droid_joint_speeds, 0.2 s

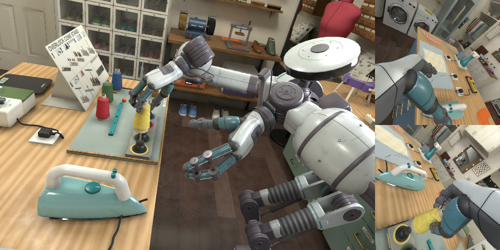R joints 123 18 -61 108 50 -88 33, 748 138 1088, 36 -6 -93, 71 66 23, 37, tips 22 29 153, 33 86 154, 8 87 154. L joints 46 99 19 142 -123 93 -15, 603 434 1163, 89 -13 -43, -4 -97 22, 119, tips 21 14 152, 30 -130 154, 6 -130 154. Torso joints 272. Base. Camera 684 951 1523, -9 -85 -51, -98 0 18

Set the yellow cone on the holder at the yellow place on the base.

[-0.09, 0.00, -0.05, 0.01, -0.03, 0.01, 0.00, 0.81, 0.000, 0.000, 0.000, 0.000, 0.000, 0.000, 0.000, 0.000, 0.000, 0.00, 0.00, 0.00, 0.00, 0.00, 0.00, 0.00, 0.00, 0.000, 0.000, 0.000, 0.000, 0.000, 0.000, 0.000, 0.000, 0.000, 0.000, 0.000, 0.000, 0.00]
